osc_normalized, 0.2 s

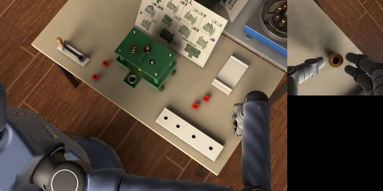R 692 -582 796, -1 0 -100, -74 -67 1, 44, tips 0 -34 177, 15 32 178, -15 33 178. Base. Camera 196 -504 2509, 19 20 -96, 59 -81 -5

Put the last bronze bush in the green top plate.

[-0.002, -0.002, -0.074, 0.000, 0.000, 0.000, 0.42, 0.000, 0.000, 0.000, 0.000, 0.000, 0.000, 0.000, 0.000, 0.000, 0.000, 0.000, 0.000]
